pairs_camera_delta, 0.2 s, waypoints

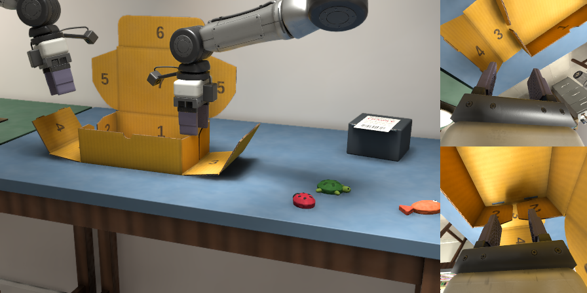R -55 -45 1235, 0 95 30, 33 -28 90, 51. L -348 -129 1268, 23 95 20, 47 7 -88, 60. Base. Camera 413, 0 -95 -30

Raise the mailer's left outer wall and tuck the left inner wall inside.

R: position x=+2 y=+6 z=+4 rotation rx=-0.3 ry=+0.0 rz=+0.2 grip=+1 | L: position x=-18 y=-2 z=+17 rotation rx=-3.1 ry=-8.3 rz=-3.6 | base forward=+0 left=+0 turn_left=+0.0
